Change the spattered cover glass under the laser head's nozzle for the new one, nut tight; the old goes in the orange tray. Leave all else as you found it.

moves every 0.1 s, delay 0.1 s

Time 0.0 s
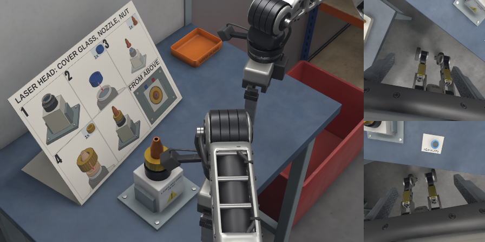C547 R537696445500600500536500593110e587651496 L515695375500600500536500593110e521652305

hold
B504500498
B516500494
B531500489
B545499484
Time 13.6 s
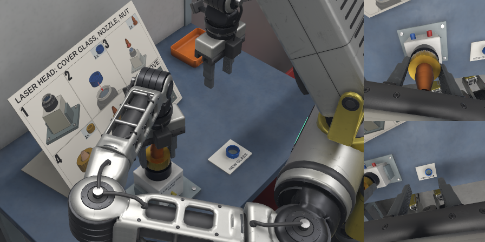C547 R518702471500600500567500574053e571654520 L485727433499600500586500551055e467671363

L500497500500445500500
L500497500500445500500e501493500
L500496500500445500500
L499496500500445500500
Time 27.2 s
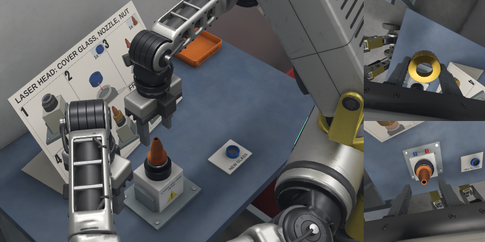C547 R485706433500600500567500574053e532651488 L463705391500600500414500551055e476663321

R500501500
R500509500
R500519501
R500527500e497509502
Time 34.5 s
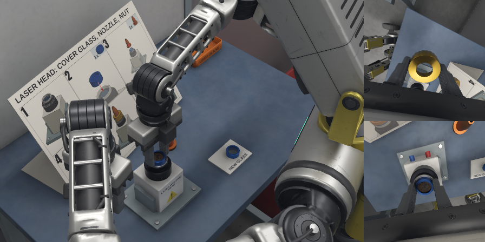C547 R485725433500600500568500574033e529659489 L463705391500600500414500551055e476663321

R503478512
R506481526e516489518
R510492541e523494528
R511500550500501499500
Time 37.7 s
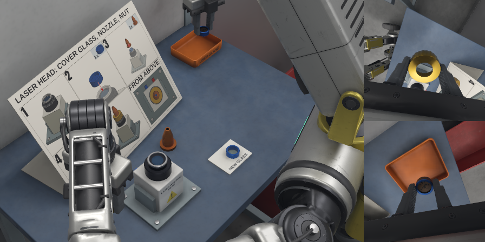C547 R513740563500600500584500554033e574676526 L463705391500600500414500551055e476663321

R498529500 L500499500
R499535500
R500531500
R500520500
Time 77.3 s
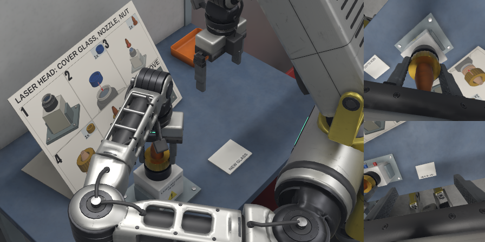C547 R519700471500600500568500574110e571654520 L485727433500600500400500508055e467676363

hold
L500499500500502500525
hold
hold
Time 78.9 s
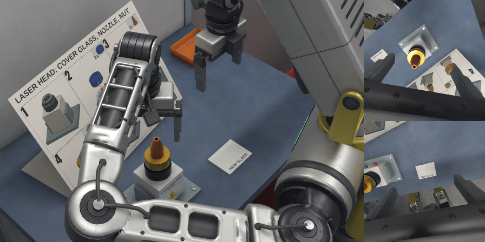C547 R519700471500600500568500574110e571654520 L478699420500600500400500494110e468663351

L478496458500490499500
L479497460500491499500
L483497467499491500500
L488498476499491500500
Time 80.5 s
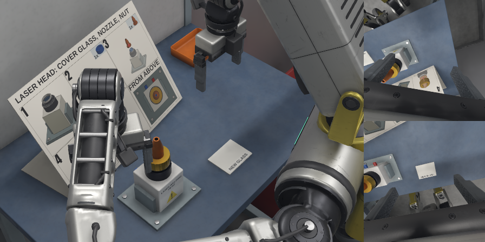C547 R519700471500600500568500574110e571654520 L468697400500600500403501475110e471666331

hold
hold
hold
hold
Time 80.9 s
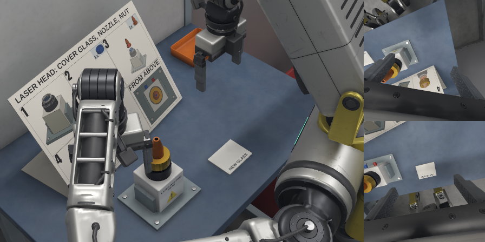C547 R519700471500600500568500574110e571654520 L468697400500600500403501475110e471666331

done
